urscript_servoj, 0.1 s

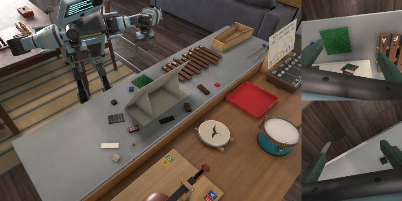R joints 148 24 -85 106 -65 97 -96, 425 -63 224, 0 0 -100, 0 100 0, 110. L joints 159 71 -99 112 110 -107 43, 426 375 221, 0 0 -100, 0 100 0, 110. Torso joints 295. Base. Camera 1653 -105 1039, -65 28 -71, 39 92 0
servoj([2.5798, 0.4204, -1.4895, 1.8487, -1.1368, 1.6987, -1.6697]) # right
rq_move(0) # right
servoj([2.7766, 1.2309, -1.7342, 1.9511, 1.9188, -1.8751, 0.7582]) # left
rq_move(0) # left
set_torso([0.295])
set_base([0.000, 0.000, 0.0000])

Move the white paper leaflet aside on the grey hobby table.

servoj([2.5783, 0.4138, -1.4917, 1.8398, -1.1382, 1.6998, -1.6726]) # right
servoj([2.7732, 1.2316, -1.7363, 1.9446, 1.9158, -1.8733, 0.7507]) # left
set_base([0.024, 0.015, 0.0252])
